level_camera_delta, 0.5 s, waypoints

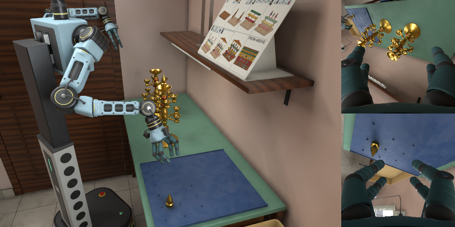R -11 607 803, 40 86 -30, 61 0 80, 46, tips 19 -31 131, 19 31 131, -19 31 132, -19 -31 131. L -349 296 1597, 41 81 -43, -7 50 86, 112, tips 19 66 131, 19 -66 131, -19 -66 131, -19 66 131. Base. Camera 782, 0 45 89, 100 1 0

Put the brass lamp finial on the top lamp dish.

R485574408503519503501t500500500i500500500m500500500r500500500 L500500500 B500500500
